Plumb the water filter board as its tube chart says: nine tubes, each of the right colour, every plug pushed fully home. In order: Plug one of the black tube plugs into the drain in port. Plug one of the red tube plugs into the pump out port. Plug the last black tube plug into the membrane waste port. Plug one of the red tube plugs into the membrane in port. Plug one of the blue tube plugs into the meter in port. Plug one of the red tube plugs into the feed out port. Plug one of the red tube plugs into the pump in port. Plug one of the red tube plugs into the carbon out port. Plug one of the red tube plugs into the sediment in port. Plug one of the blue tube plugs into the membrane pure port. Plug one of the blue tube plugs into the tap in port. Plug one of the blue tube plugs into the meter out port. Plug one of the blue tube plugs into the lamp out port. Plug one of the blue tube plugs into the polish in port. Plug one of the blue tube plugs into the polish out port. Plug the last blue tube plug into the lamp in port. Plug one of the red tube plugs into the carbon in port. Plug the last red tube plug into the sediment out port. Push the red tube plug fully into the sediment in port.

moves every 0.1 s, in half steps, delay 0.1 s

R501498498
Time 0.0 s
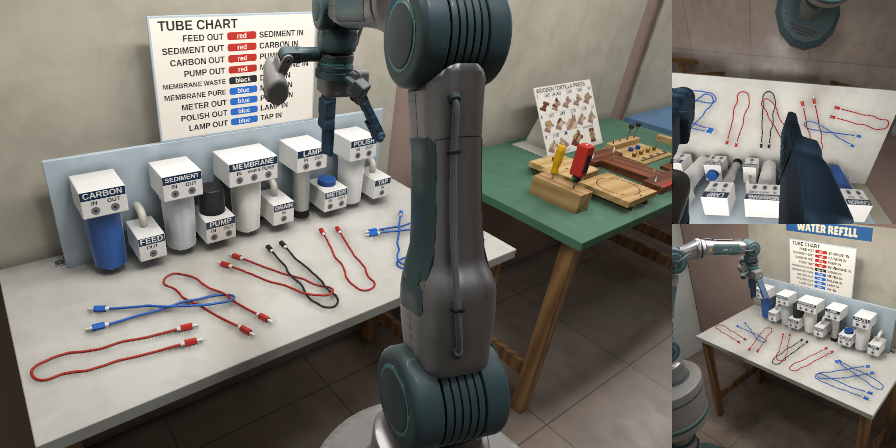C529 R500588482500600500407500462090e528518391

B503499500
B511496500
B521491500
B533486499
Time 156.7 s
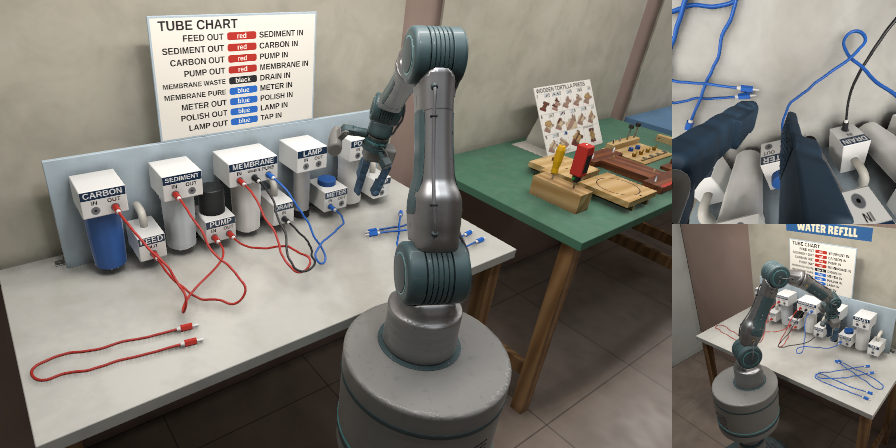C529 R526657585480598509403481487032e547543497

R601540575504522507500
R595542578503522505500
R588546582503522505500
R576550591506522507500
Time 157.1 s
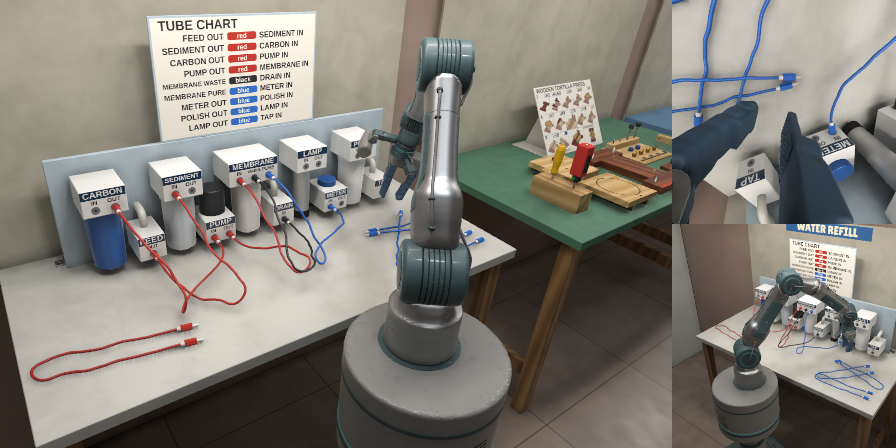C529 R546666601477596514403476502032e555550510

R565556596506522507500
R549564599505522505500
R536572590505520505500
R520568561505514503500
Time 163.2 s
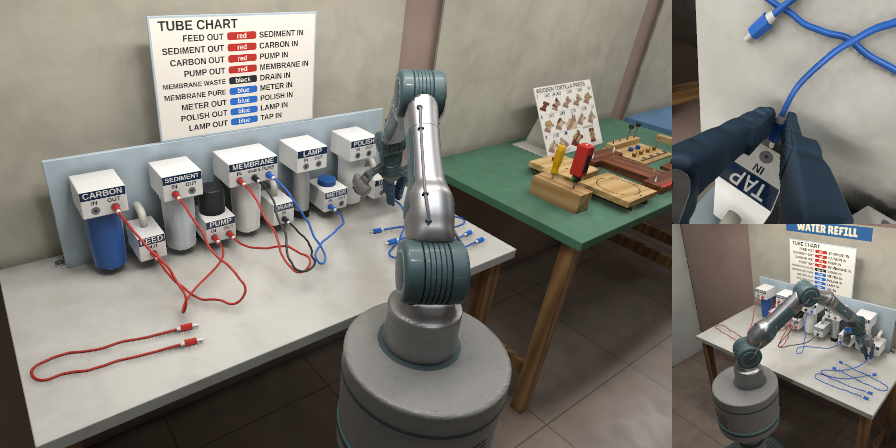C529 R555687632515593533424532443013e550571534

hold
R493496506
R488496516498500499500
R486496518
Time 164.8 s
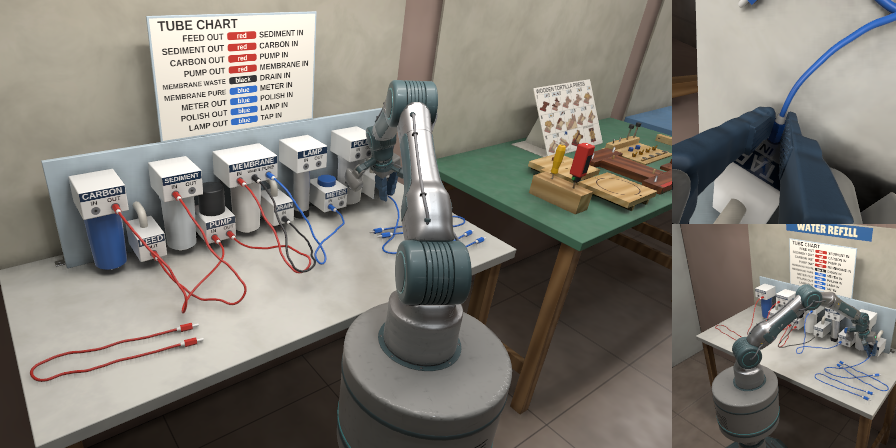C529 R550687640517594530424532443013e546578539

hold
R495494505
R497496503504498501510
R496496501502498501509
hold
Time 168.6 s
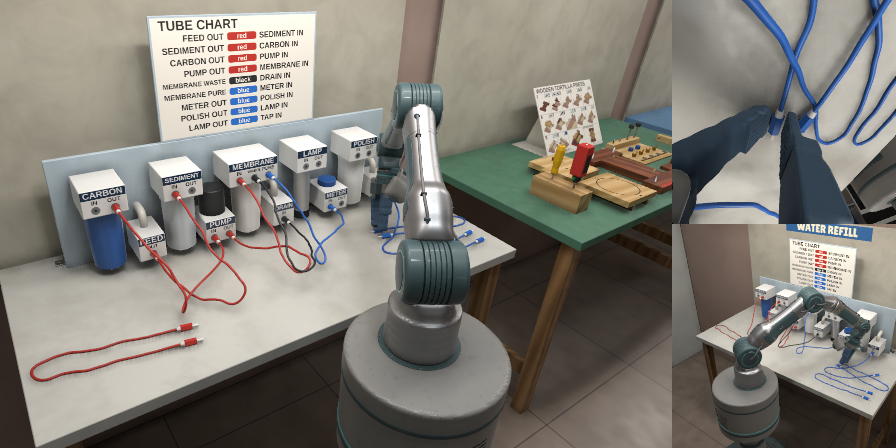C529 R544694596496593464542469415018e550580540

R499506498
R499504496
hold
hold
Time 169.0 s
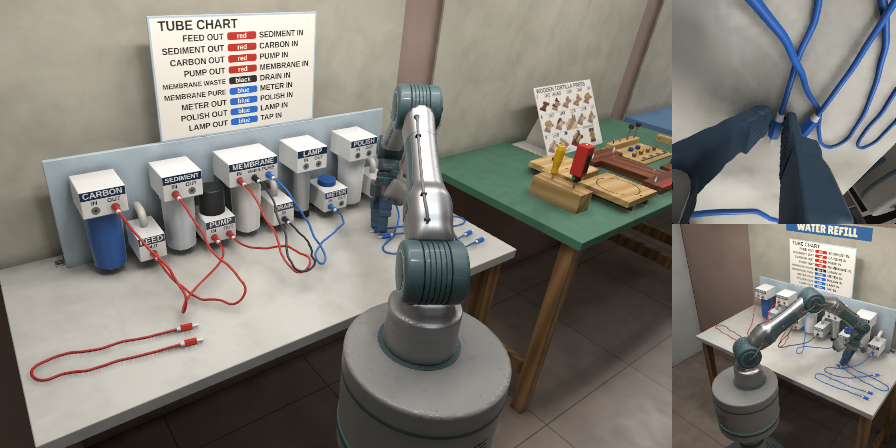C529 R544695596496594465542470414017e550580541

hold
hold
R499502496500500500492
hold
hold
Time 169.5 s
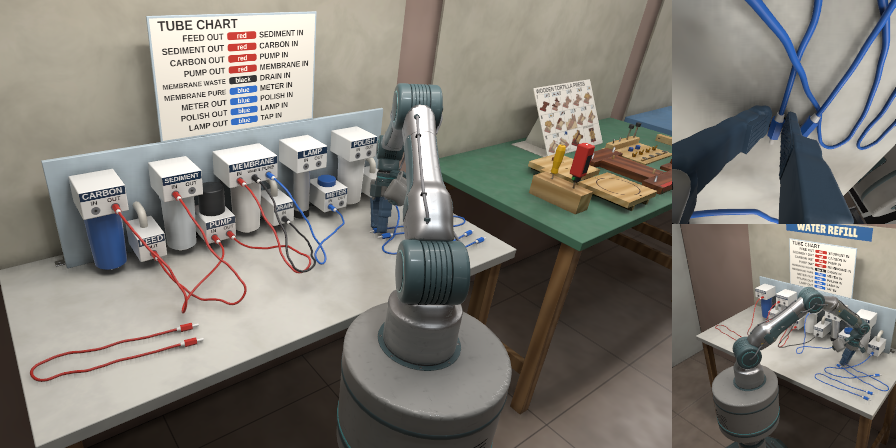C529 R544695596496594466542470414017e550580540

hold
hold
hold
hold
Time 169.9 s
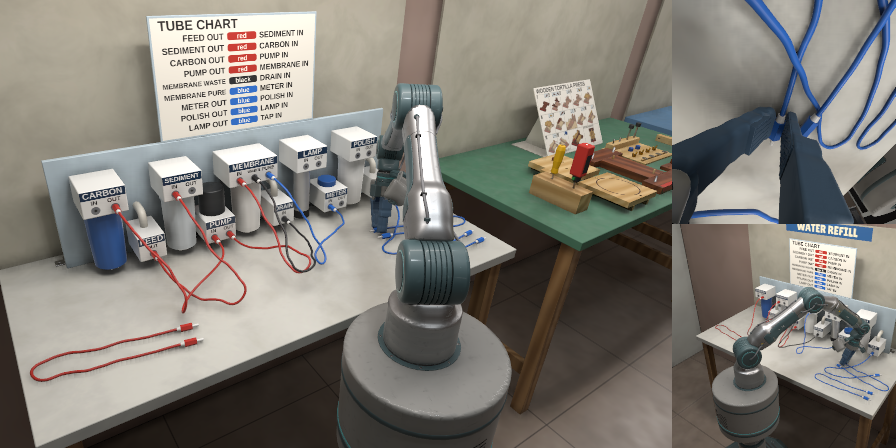C529 R544695596496594465542470414012e550580540

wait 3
R499480496501504502500
R495460497502512501500
R487446499509530504500
R477450500516548506500
R471462500520562507500
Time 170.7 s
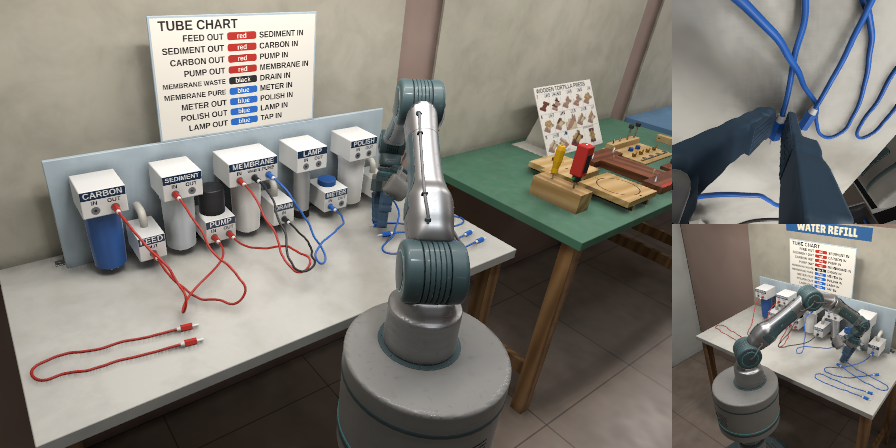C529 R544691596493594467537471412012e551575537

R467472501522566506500
R465482501524566504500
R464486504523564500490
R464490504522564496500
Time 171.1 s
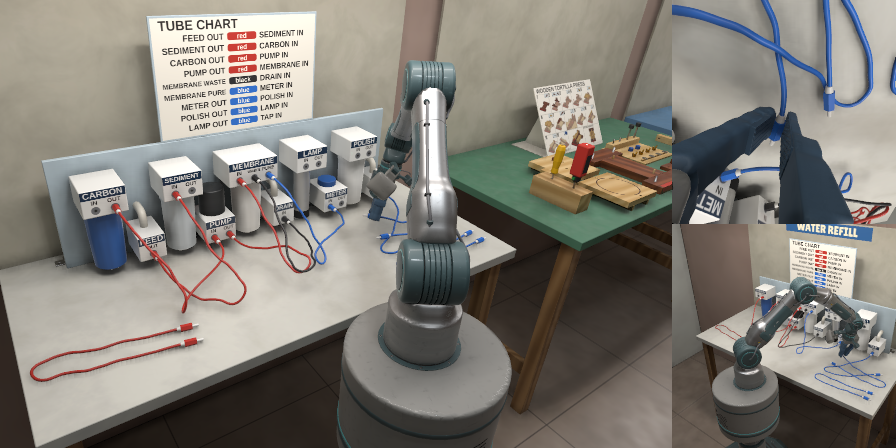C529 R537684597478597490492488401012e552564527

R466492505523564494500
R467494507523564492500
R468496511522564488500
R467506523517558487500
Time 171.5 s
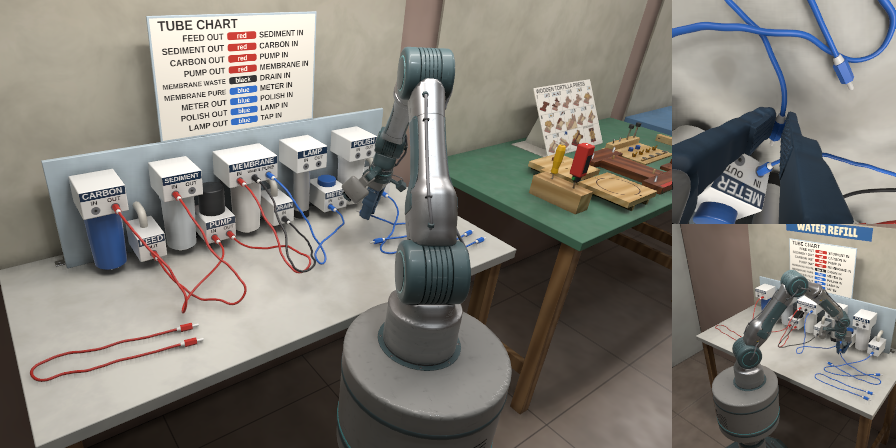C529 R531683598481598512454502411012e548556518

R464512535515552488500
R466516542511534493500
R470510541
R482506526
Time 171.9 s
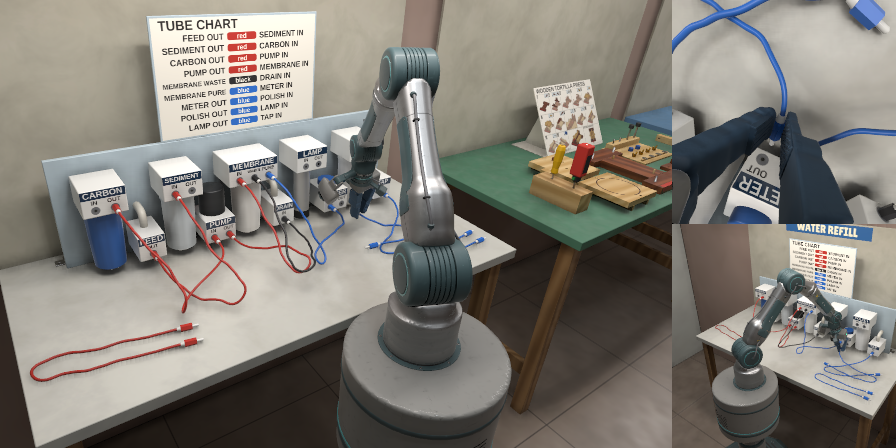C529 R524685603497596528424516437012e539557519

R492500508500500500500
hold
hold
hold
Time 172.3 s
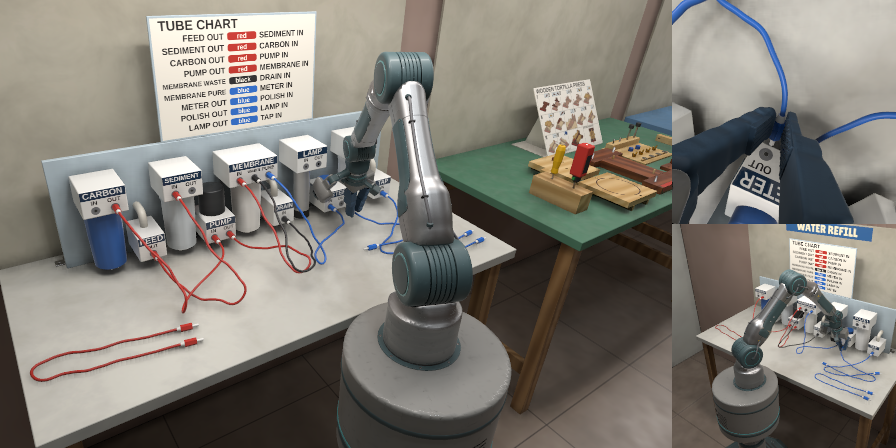C529 R520686608498596529423517439012e538559521

hold
R496496507
R490496517
R487496520
R488498518
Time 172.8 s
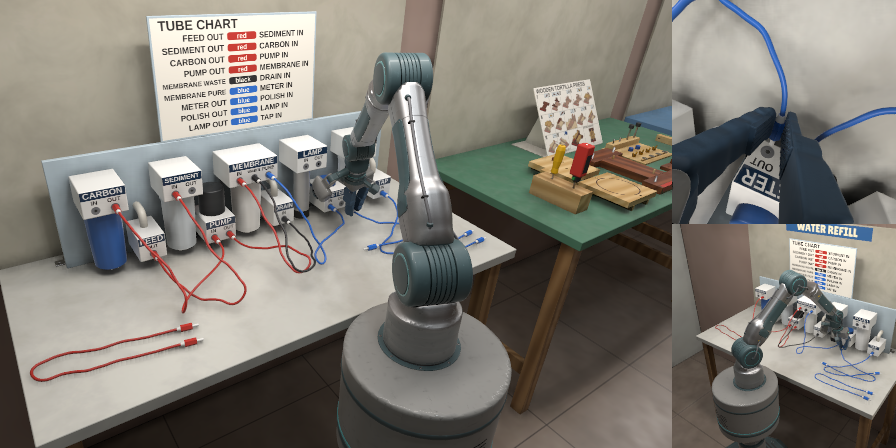C529 R520686610498596529423517439012e537560522

R491496513
R490496511
R490494509
R490494509
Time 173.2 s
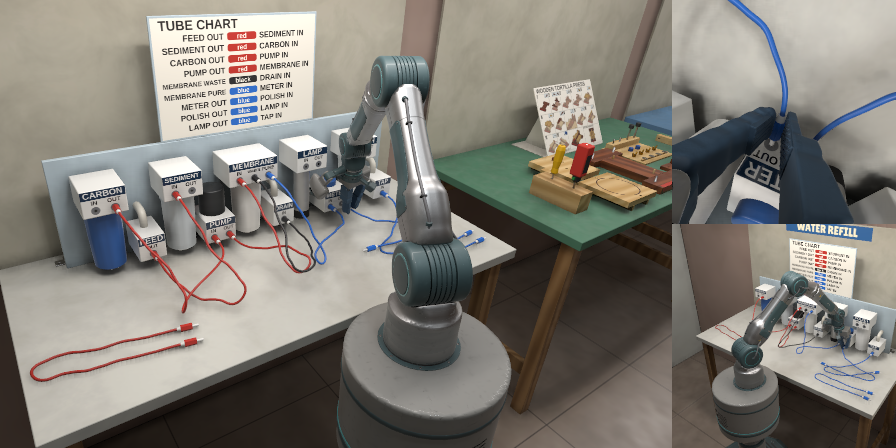C529 R517686613498596529423517439012e536562524

R489494513
R486492518
R485492521
R485492521
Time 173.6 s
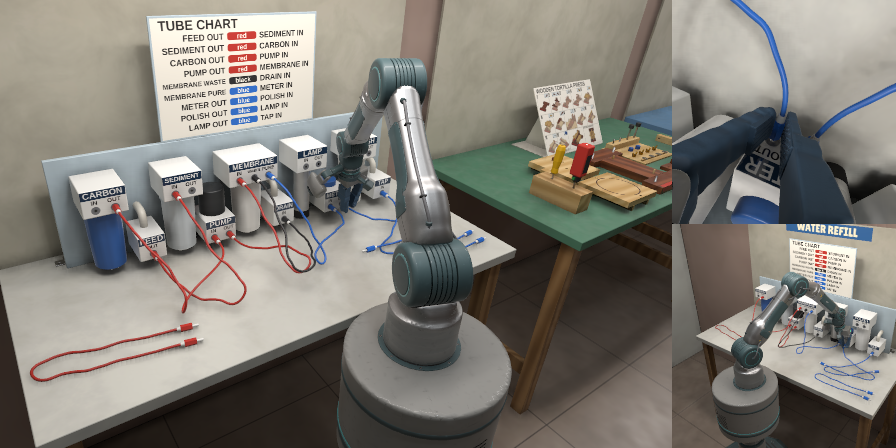C529 R516686615499596528423517439012e535564525

hold
R490494515
hold
hold
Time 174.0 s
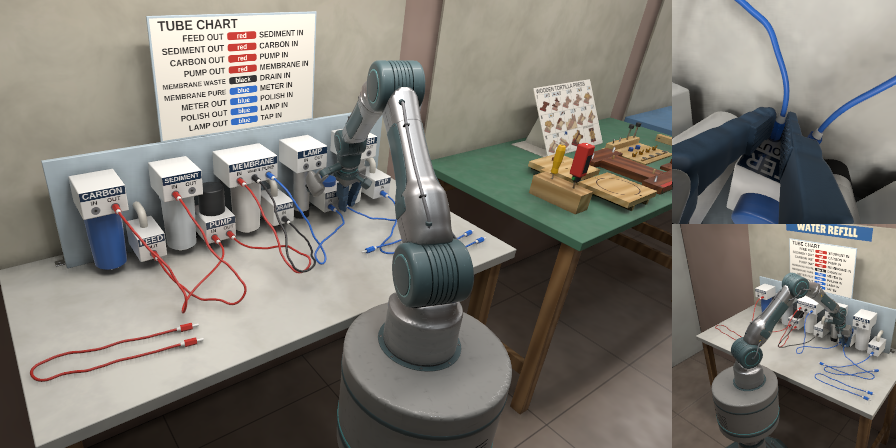C529 R515686616499596527422517439012e534565526

R494494508
R497494503504498501510
hold
R496494501
hold
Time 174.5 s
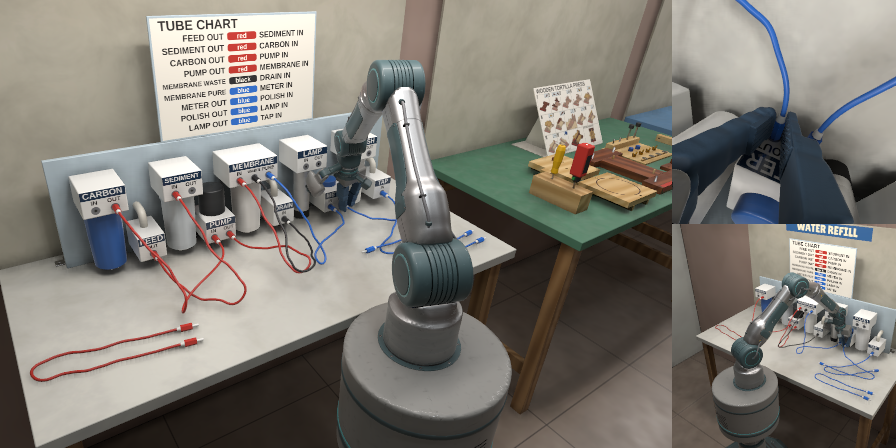C529 R515686616499596528422517439012e535565526

R501494498
R508480485
R518468466500502500500
R539460436495512503500
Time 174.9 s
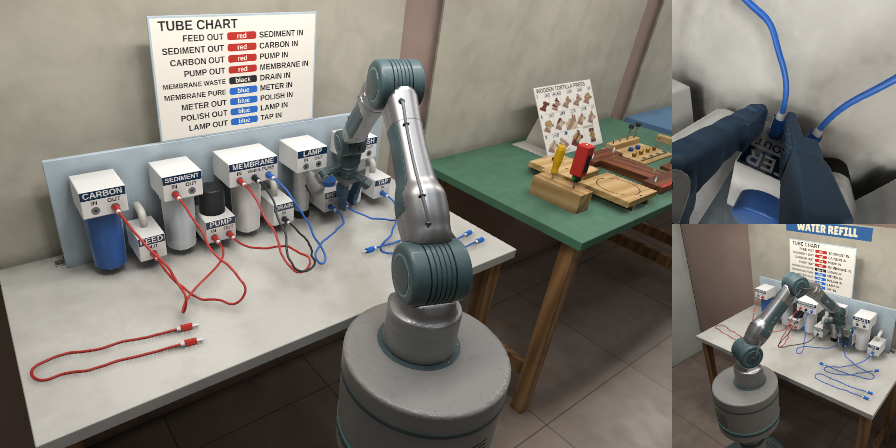C529 R515685616499596529423517439022e535563525

R554464417492522508510
R567476416489528513500
R571490433487532514500
R584500475486536516500
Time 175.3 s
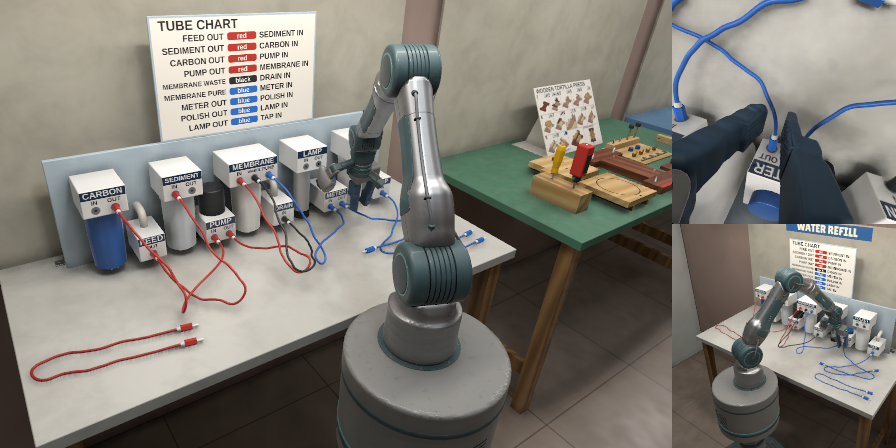C529 R525678602497597525415511449022e541554514

R597504515488538516500
R607504546488538518500
R605504559491540519500
R602502566491540521500
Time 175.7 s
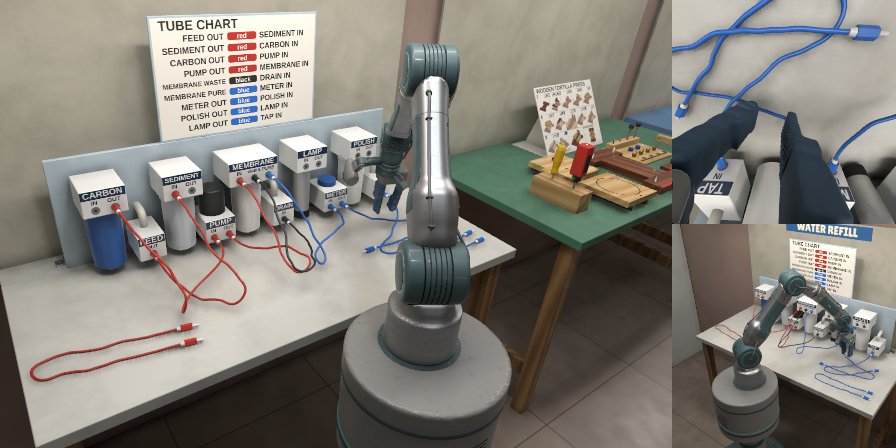C529 R543679603491598518404496472032e551555517

R599502569493540520500
R596502574497540519500
R589504576499538519500
R566510578501534518500
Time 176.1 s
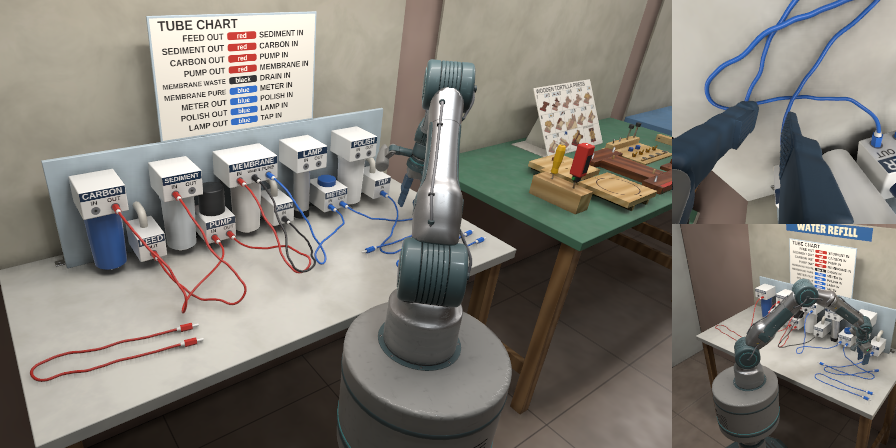C529 R564680617481597516402481500032e564565528

R540520572502528516500
R517534547503518510500
R503540520
R499526502502502499500
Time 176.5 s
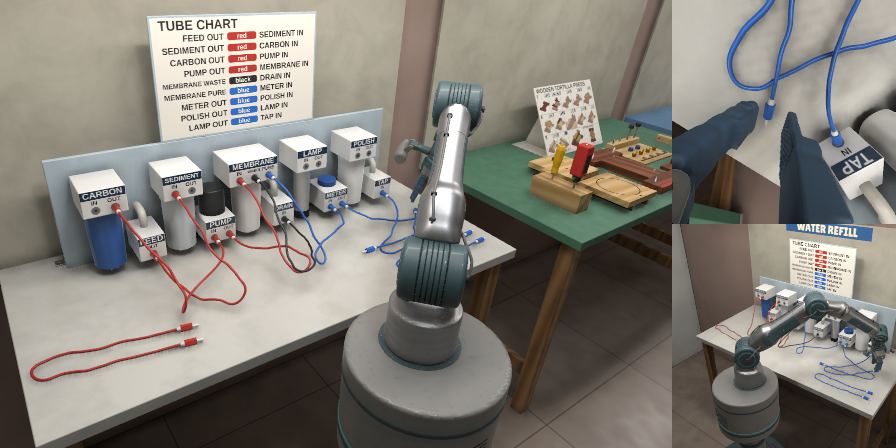C529 R574685631474594520407470519032e572578537

R498508499
hold
hold
hold
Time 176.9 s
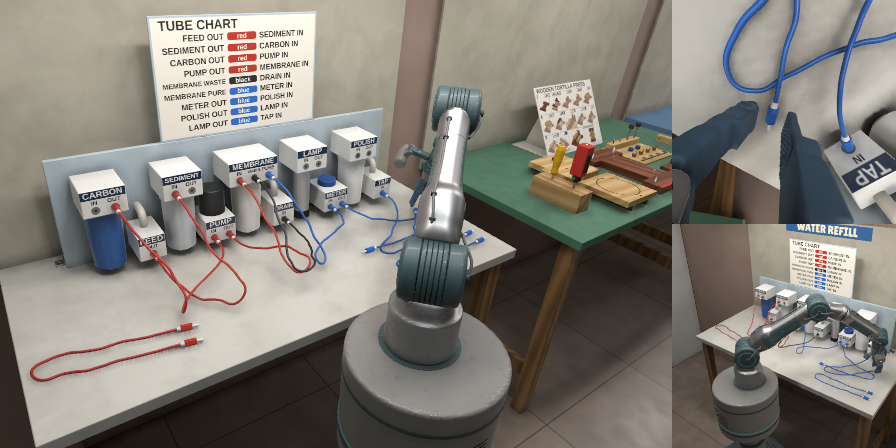C529 R574688632474594521407470520032e572580538

R501504496494494502485
R503512495488488503500
R503520497
R499520498
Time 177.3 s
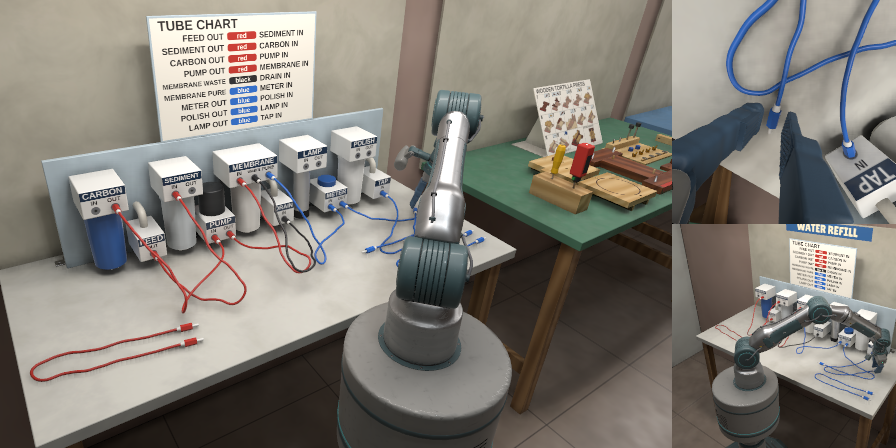C529 R574690632472595515406470517017e573583540

R497518497
R499518496
R499516498
R499512498
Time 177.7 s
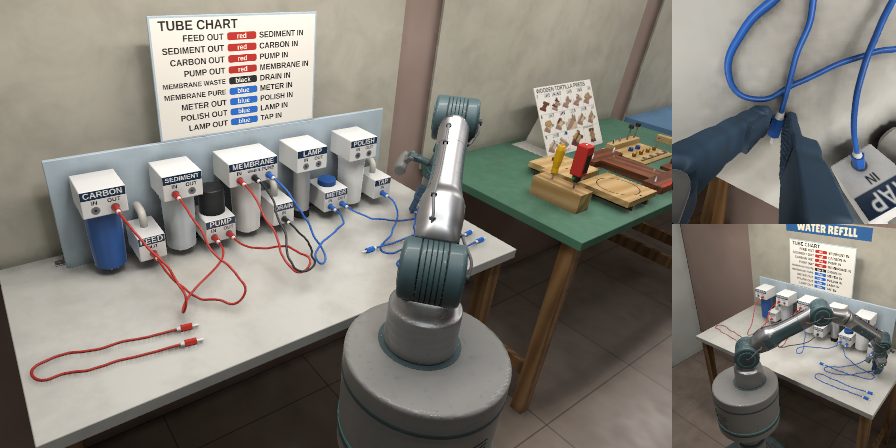C529 R574695632472595514406470517017e574586541

hold
R498502499
hold
R498502499500498500500
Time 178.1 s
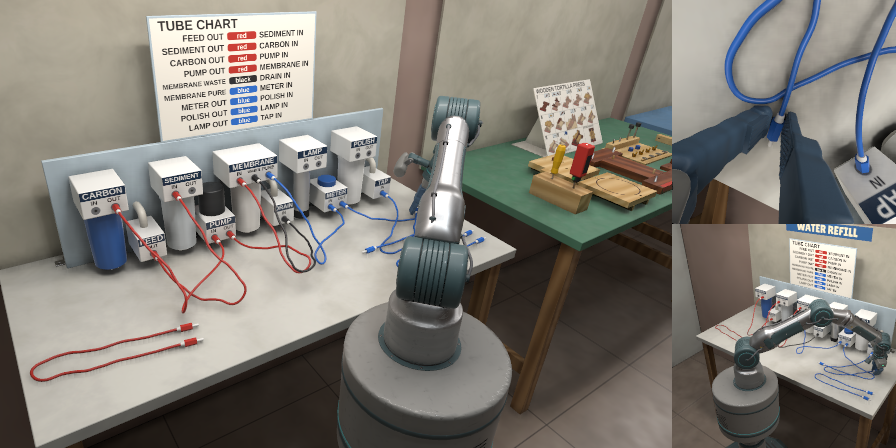C529 R574696632472595514406470517016e574587542

hold
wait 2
R498502499500500500492
hold
hold
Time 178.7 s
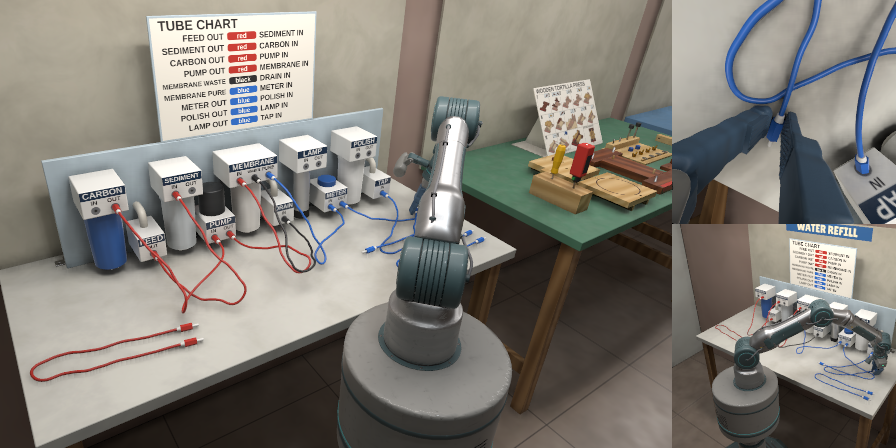C529 R574696632472595513406470516016e574587542

R498502499502500501500
hold
hold
hold
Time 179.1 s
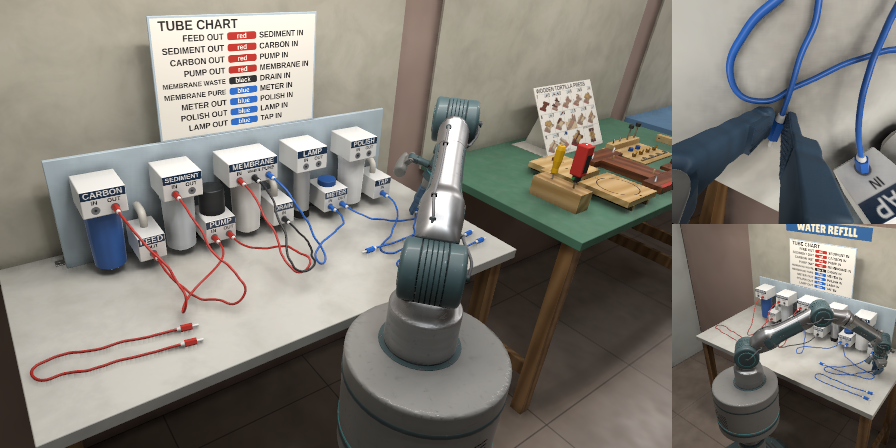C529 R574696632472595514406470516013e574587542

R498502499500500500504
hold
hold
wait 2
R497478497
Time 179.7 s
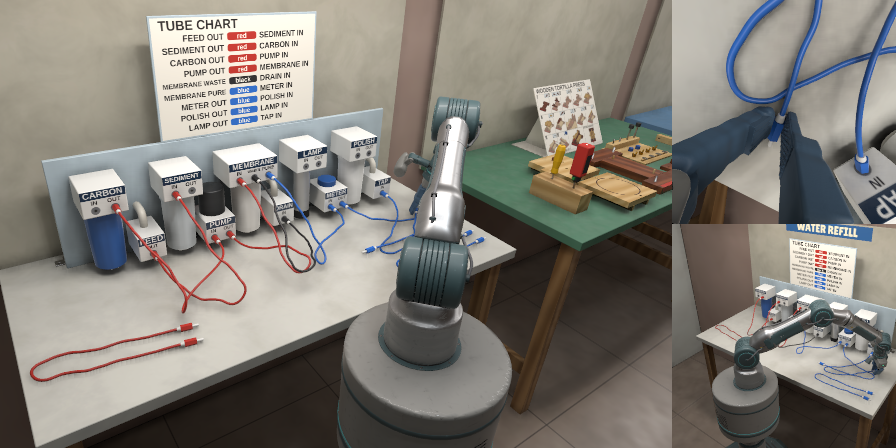C529 R574696632472595514406470516013e574587542

R496454493501498498500
R488428472501492496500
R475420445500482494500
R451424426500476492500
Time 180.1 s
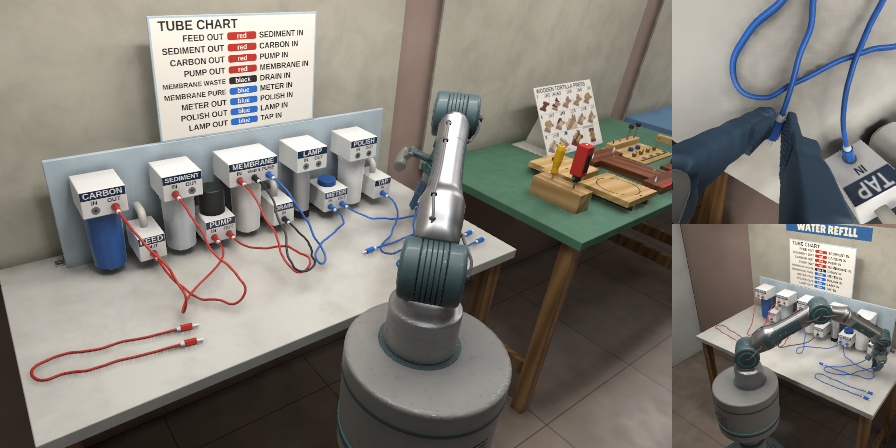C529 R574691631472595514406470515012e573582539

R431434419499472490500
R415440421497472488500
R410440427499472490500
R407438432499472490500
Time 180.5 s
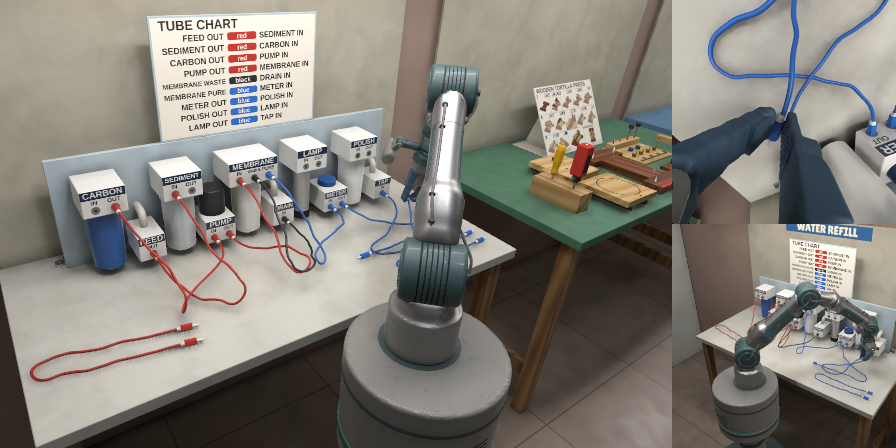C529 R564677617476597511403476499012e564564527

R408438434500470492500
R406438434502470491500
R406438434502472491500
R406438434502472491500
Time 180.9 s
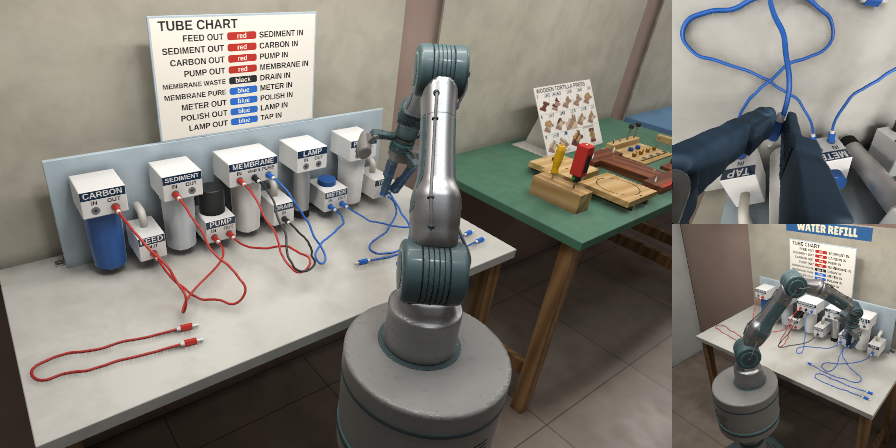C529 R546665603482598508404484479012e554552514

R406438434502472491500
R404440437504470491500
R403440441504472493500
R408446456504474493500
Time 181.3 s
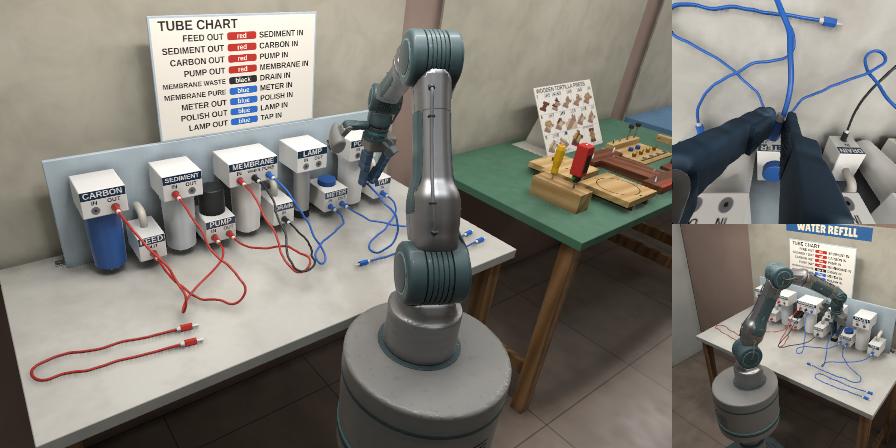C529 R527653590487599507409491460012e546544500

R415454477505476495500
R428480517503478495500
R443506550503482497500
R458524561
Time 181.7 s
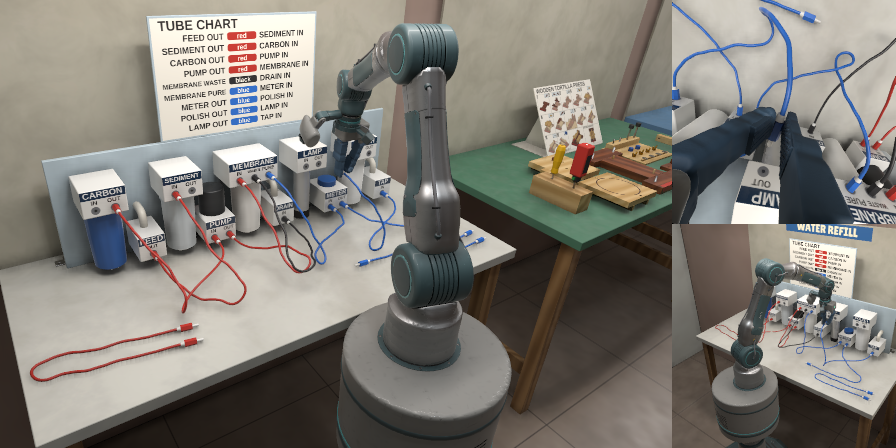C529 R507642584492599510418499442012e540542494

R471524547
R485512523502500501500
R496502507
hold
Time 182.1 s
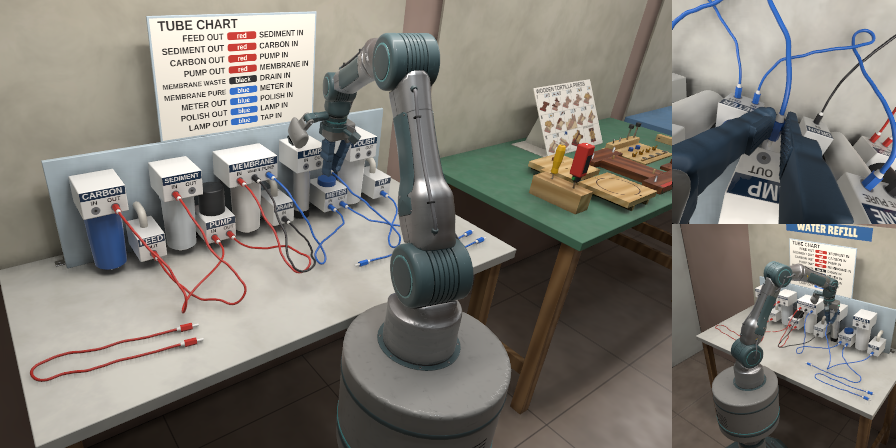C529 R500647594492599509421500439012e535548504

hold
hold
hold
hold
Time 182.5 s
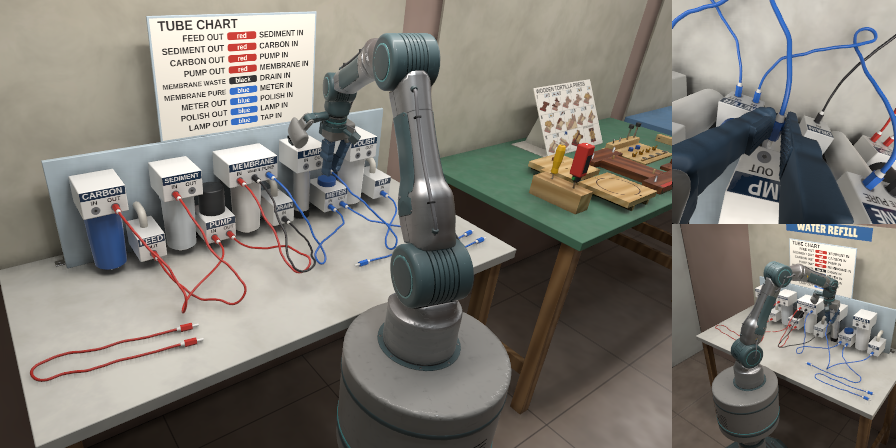C529 R500647594492599510421500439012e535548504

R494500508502500501500
R488500516
R487500520502502501500
R488498516
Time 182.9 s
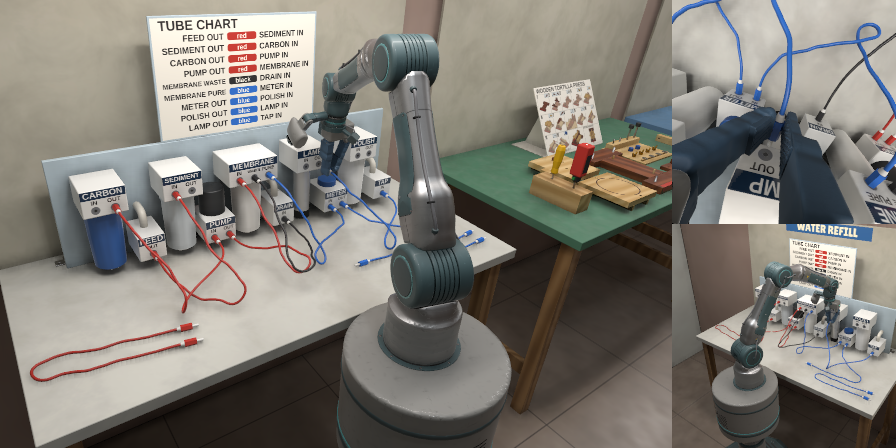C529 R499647596491599511421500439012e535549505

R490498511
R494498508
R496498507
R495496505
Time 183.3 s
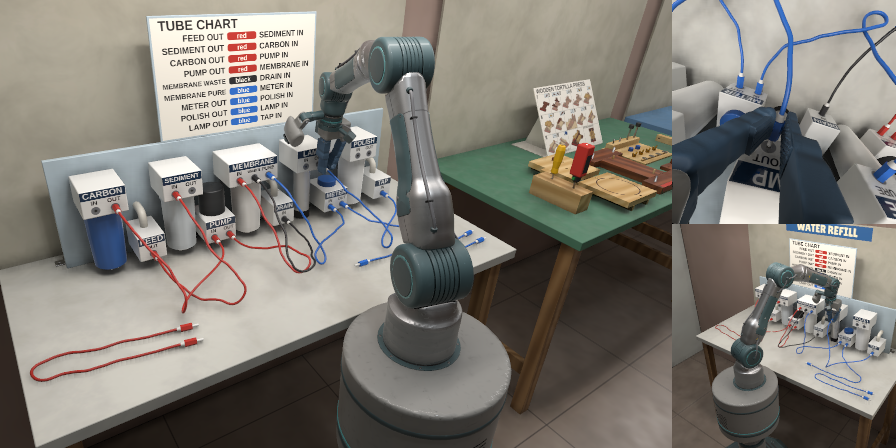C529 R497648599491599512420500439012e534550507

hold
hold
hold
hold
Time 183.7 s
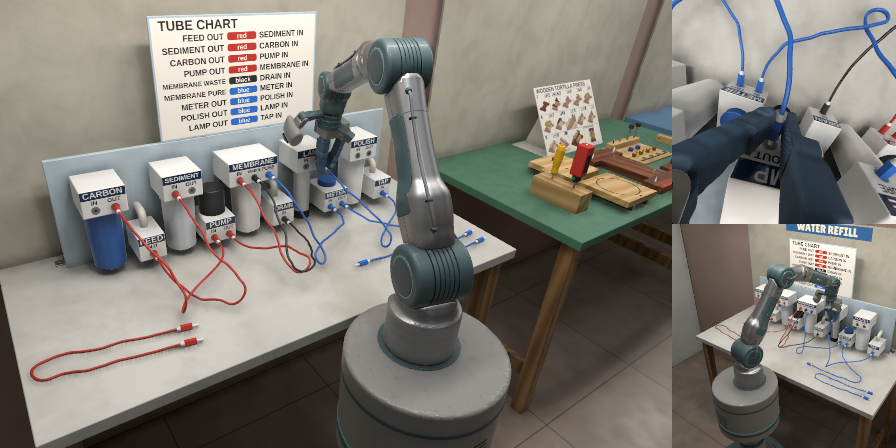C529 R497648599491599511420500440012e533551508

R495496505500500500490
R492494510
R490494515
R489494513
R488494516
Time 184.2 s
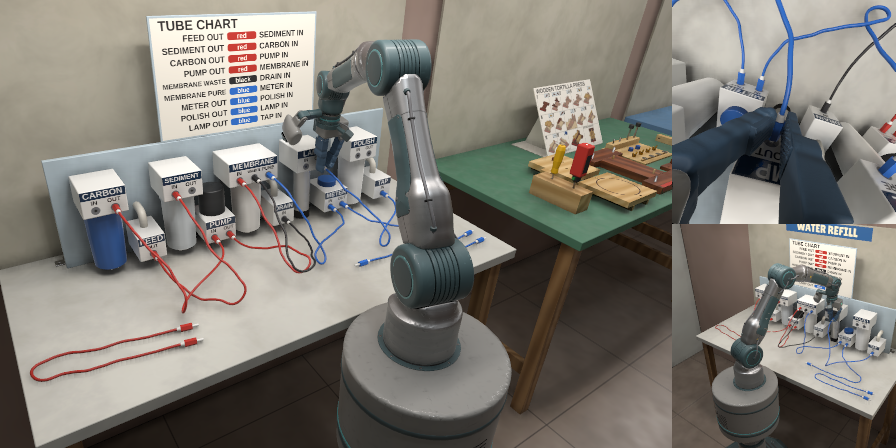C529 R496648601492599510420500440011e533552510

R484496519
hold
R489496513505498503500
hold
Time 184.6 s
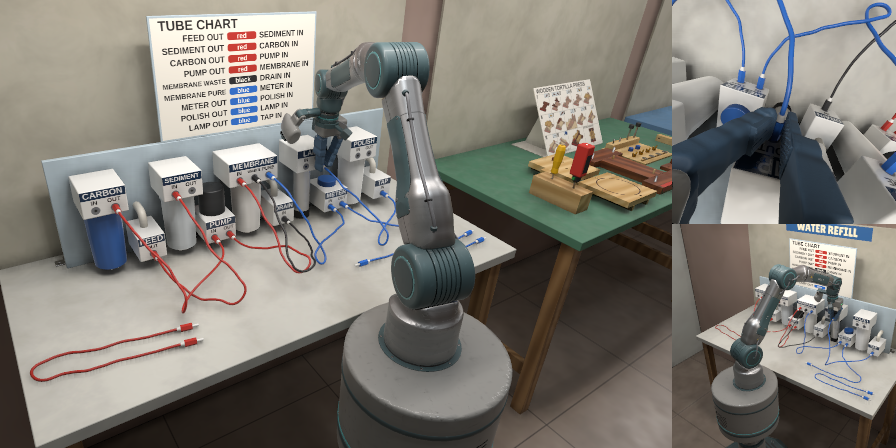C529 R495647602492599510420500440011e532554512

hold
R494496508
R497496503504498501510
R498496501
hold
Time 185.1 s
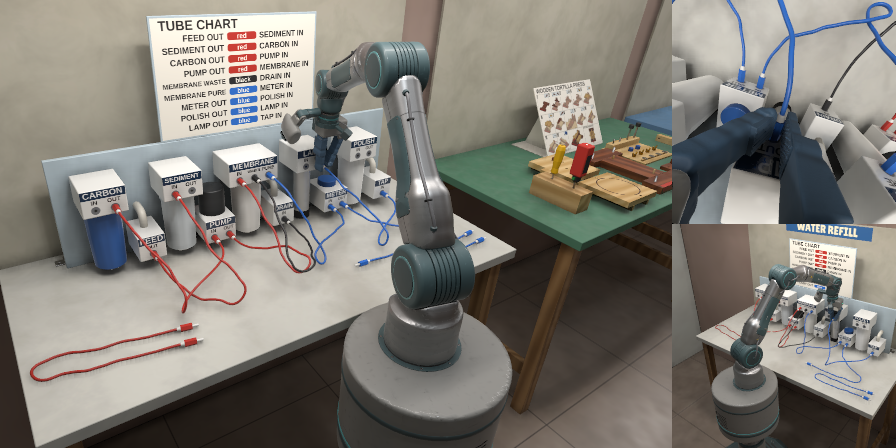C529 R495647602492599510420500440011e532553511

R502496499502500501500
R504494501
R506476492
R509458481501496502500
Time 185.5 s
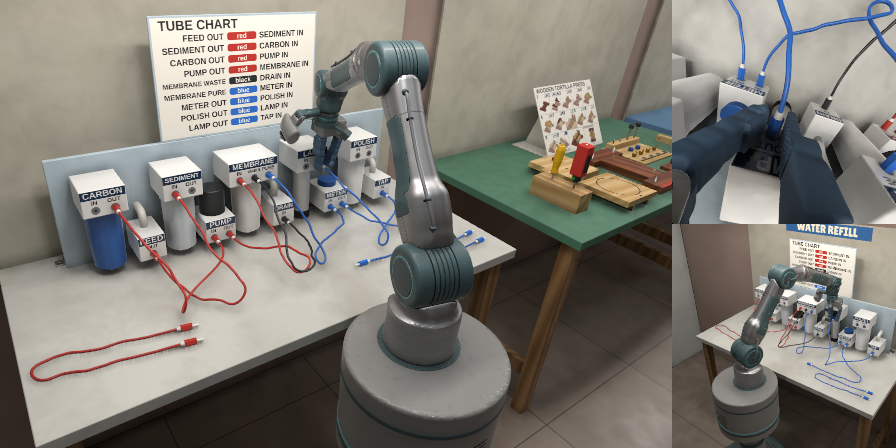C529 R494647602491599511421500439020e532552510

R524448456499482502500
R539452436495466505511
R552472416491450506500
R561496403490440509500
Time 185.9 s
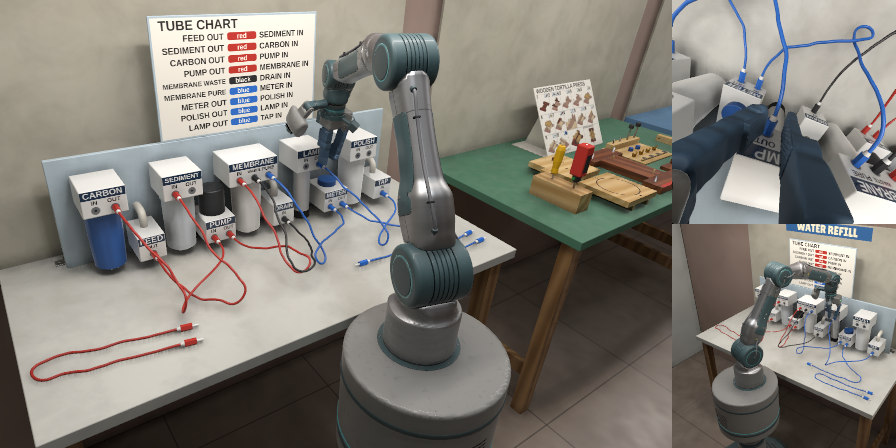C529 R499639595488599509428498430021e536547503

R562528400488436507500
R560550405487436506500
R554574415486436504500
R549584421486436502500
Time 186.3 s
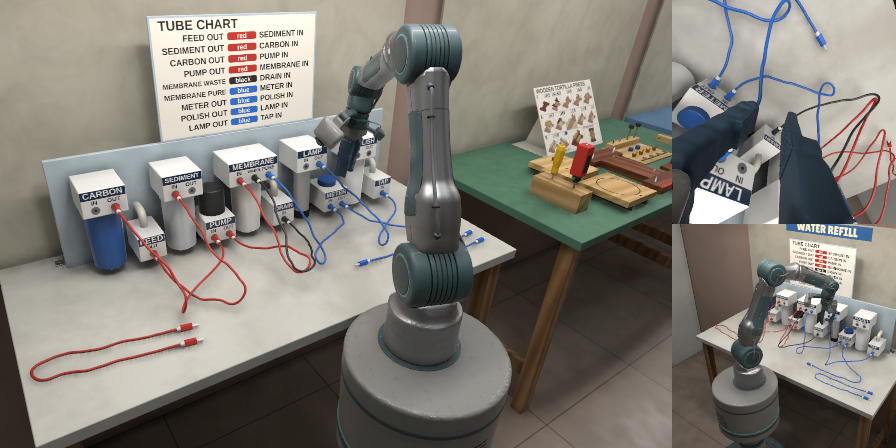C529 R511643576482598496464489407032e543542494

R546592425485436500500
R547592427485438500500
R547594429485438498500
R546594434486438495500
